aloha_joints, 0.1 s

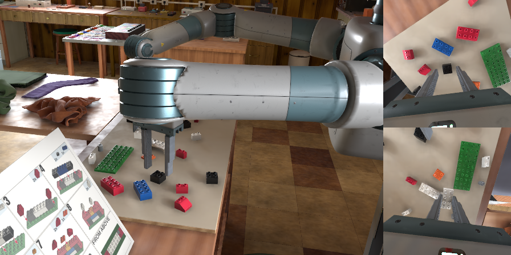R joints 95 17 -103 78 -82 80 -33, 684 -61 78, -1 0 -100, 100 6 -1, 30. L joints 95 31 -104 108 90 -77 152, 565 117 55, 0 -1 -100, 96 -26 0, 58. Torso joints 630. Base. Camera 254 974 580, 23 -89 -41, -96 -26 3
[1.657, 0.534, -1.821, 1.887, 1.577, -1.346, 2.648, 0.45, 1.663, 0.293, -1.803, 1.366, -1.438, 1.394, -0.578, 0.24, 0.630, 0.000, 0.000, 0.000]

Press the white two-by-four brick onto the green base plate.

[1.657, 0.534, -1.821, 1.888, 1.577, -1.346, 2.648, 0.45, 1.627, 0.093, -1.783, 1.099, -1.429, 1.408, -0.642, 0.00, 0.630, 0.000, 0.000, 0.000]
